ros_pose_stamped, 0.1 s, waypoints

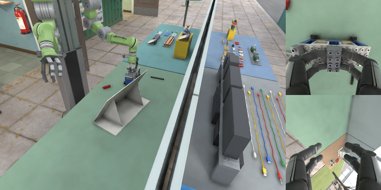R 562 -504 394, 63 -39 -67, 76 13 64, 59, tips 19 -38 147, 18 38 147, -18 37 146, -18 -38 146. L 512 202 103, 0 1 -100, -29 96 1, 26, tips 17 22 130, 18 -20 130, -18 -20 130, -18 21 130. Base. Camera 1347 -862 880, -44 66 -61, 81 58 5
right_pose: {position: {x: 0.5625, y: -0.5035, z: 0.3937}, orientation: {x: 0.653, y: 0.638, z: 0.097, w: 0.395}}
right_gripper: {position: 0.0594}
right_thumb: {thumb_x: 0.0185, thumb_y: -0.0377, thumb_z: 0.1466}
right_index: {index_x: 0.0184, index_y: 0.0377, index_z: 0.1465}
right_middle: {middle_x: -0.0184, middle_y: 0.0374, middle_z: 0.1462}
right_ring: {ring_x: -0.0184, ring_y: -0.0377, ring_z: 0.1464}
left_pose: {position: {x: 0.5123, y: 0.2018, z: 0.1032}, orientation: {x: 0.146, y: -0.989, z: -0.006, w: 0.000}}
left_gripper: {position: 0.0262}
left_thumb: {thumb_x: 0.0172, thumb_y: 0.0223, thumb_z: 0.1298}
left_index: {index_x: 0.0184, index_y: -0.0199, index_z: 0.1296}
left_middle: {middle_x: -0.0184, middle_y: -0.0204, middle_z: 0.1295}
left_ring: {ring_x: -0.0184, ring_y: 0.0215, ring_z: 0.1298}
base: {forward: 0.0000, left: 0.0000, turn_left: 0.000}

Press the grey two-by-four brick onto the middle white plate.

right_pose: {position: {x: 0.5631, y: -0.5038, z: 0.3934}, orientation: {x: 0.655, y: 0.639, z: 0.095, w: 0.391}}
right_gripper: {position: 0.0592}
right_thumb: {thumb_x: 0.0185, thumb_y: -0.0379, thumb_z: 0.1468}
right_index: {index_x: 0.0184, index_y: 0.0381, index_z: 0.1465}
right_middle: {middle_x: -0.0184, middle_y: 0.0376, middle_z: 0.1463}
right_ring: {ring_x: -0.0184, ring_y: -0.0373, ring_z: 0.1465}
left_pose: {position: {x: 0.5119, y: 0.2016, z: 0.0952}, orientation: {x: 0.149, y: -0.989, z: -0.006, w: 0.000}}
left_gripper: {position: 0.0113}
left_thumb: {thumb_x: 0.0188, thumb_y: 0.0054, thumb_z: 0.1196}
left_index: {index_x: 0.0174, index_y: 0.0072, index_z: 0.1125}
left_middle: {middle_x: -0.0194, middle_y: 0.0076, middle_z: 0.1116}
left_ring: {ring_x: -0.0194, ring_y: -0.0085, ring_z: 0.1109}
